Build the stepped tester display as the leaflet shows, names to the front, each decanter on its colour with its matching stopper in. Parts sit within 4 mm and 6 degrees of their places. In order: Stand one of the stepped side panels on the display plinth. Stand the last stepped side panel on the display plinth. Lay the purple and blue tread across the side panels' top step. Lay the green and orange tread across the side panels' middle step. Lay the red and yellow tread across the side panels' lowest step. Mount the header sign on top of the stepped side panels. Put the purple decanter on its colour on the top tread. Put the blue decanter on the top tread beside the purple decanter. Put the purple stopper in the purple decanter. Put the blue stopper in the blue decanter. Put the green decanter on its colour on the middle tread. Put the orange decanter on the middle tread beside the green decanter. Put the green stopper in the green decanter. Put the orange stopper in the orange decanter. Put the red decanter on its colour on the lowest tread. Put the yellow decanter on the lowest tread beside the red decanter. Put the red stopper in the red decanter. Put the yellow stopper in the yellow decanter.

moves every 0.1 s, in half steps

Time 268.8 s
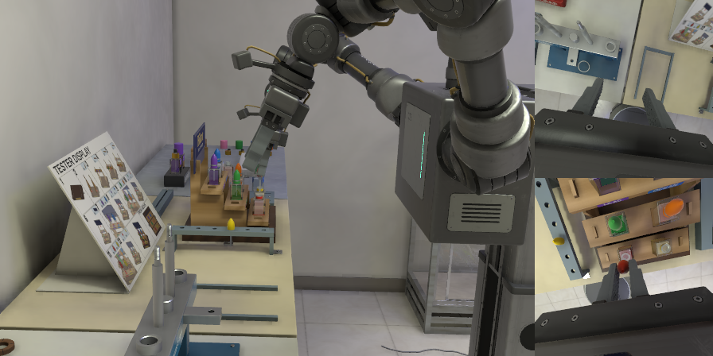C514 R498593635479598501501500600016e540507686 L494552485458591501502500600061e556482432

R499526504
R500536503
R500544500
R500546500
R500538500
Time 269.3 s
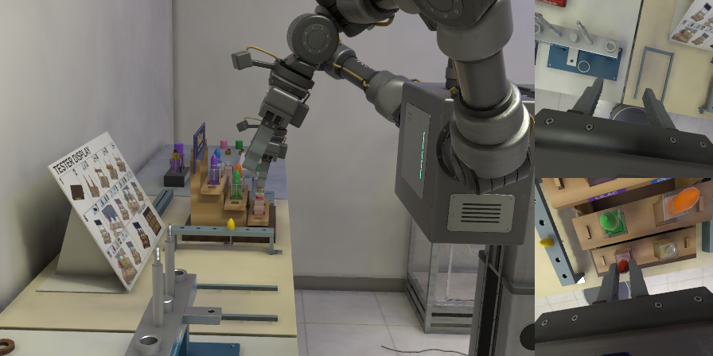C514 R498602636479598501501500600016e537513686 L494552485458591501502500600061e556482432

R500528500
R500524500
R501526501
R500532503
R500532503e492514500
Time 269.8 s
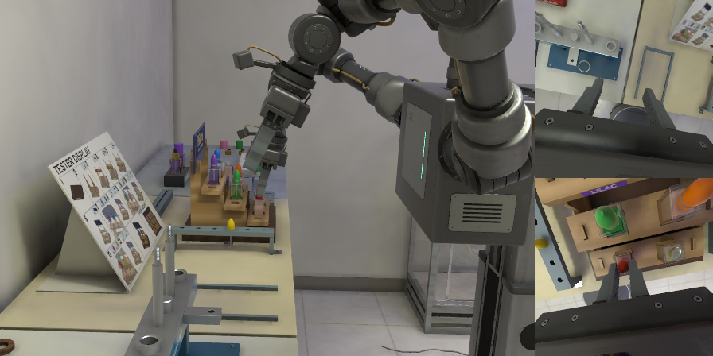C514 R498605635478597501501500600016e536516687 L494552484457590501502500600061e556482432

R501534504e492512497
hold
hold
hold
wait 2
R501514504
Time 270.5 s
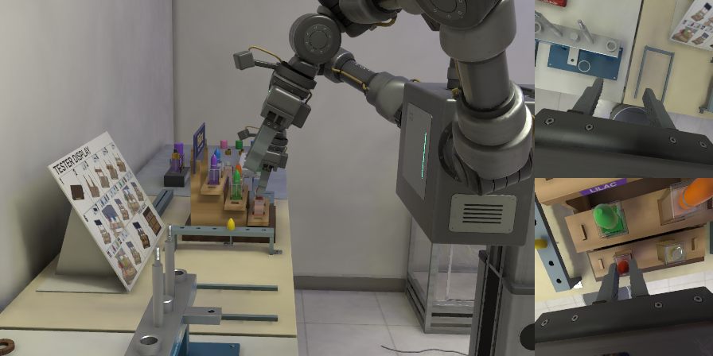C514 R498606635477597501501500600016e536515686 L495552484457590501502499600061e556482432

R501504504500500494515
R500502503
hold
R500502500499500499500
R501494499
